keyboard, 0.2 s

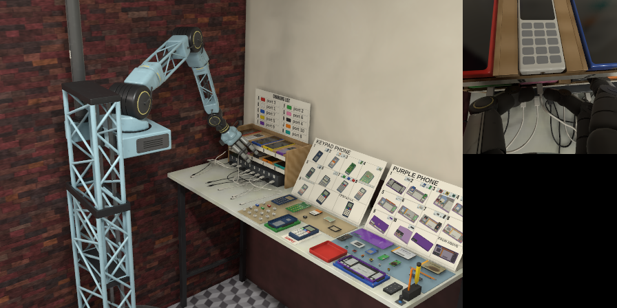R 74 957 2674, 54 79 29, 51 -4 -86, 14, tips 0 -21 158, 30 97 175, 0 17 161, -30 96 176. Camera 1063, 0 34 94, 100 -1 0

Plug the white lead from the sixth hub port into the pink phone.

> a4 r4 s3 index 0 12 -7 middle 0 1 0 ring 0 15 -8
